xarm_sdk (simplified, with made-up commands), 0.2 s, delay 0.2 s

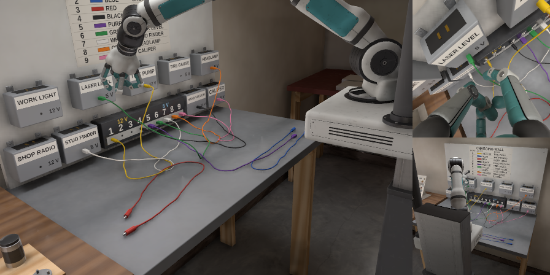R 765 352 282, 58 -4 -82, -82 -1 -58, 39, tips 0 28 99, 19 -7 146, 16 22 109, -16 22 108, -19 -7 147. Base. Camera -191 1038 526, 60 -71 -36, -78 -63 -5
arm.set_servo_cartesian([764.9, 351.6, 281.8, -144.9, -2.0, -90.8])
arm.set_gripper_position(209)
arm.move_thumb(0.0, 28.3, 99.5)
arm.move_index(18.7, -7.2, 146.4)
arm.move_middle(16.0, 21.7, 108.6)
arm.move_ring(-16.1, 21.7, 108.3)
arm.move_little(-19.3, -6.8, 146.5)
base.move(0.0, 0.0, 0.0)

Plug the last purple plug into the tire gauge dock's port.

arm.set_servo_cartesian([678.7, 306.4, 268.9, -147.9, -2.7, -98.2])
arm.move_thumb(0.0, 28.2, 100.2)
arm.move_index(18.9, -6.6, 146.3)
arm.move_middle(16.0, 21.8, 108.7)
arm.move_ring(-16.1, 21.8, 108.3)
arm.move_little(-19.4, -7.0, 146.5)
base.move(0.1, 0.0, 0.0)
